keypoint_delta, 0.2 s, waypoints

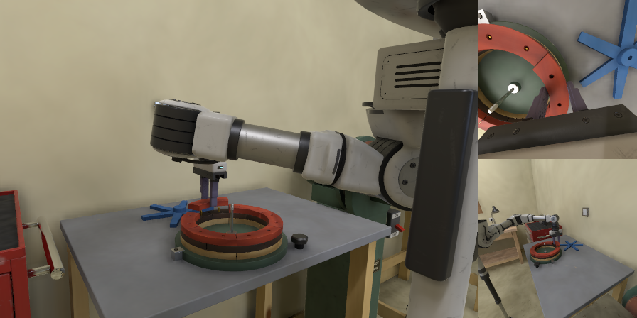R -80 261 890, 0 100 0, -59 0 81, 37. Base. Camera 351, 0 15 99, 100 -3 0

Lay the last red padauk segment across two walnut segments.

R501509500478500529521500469 B500500500
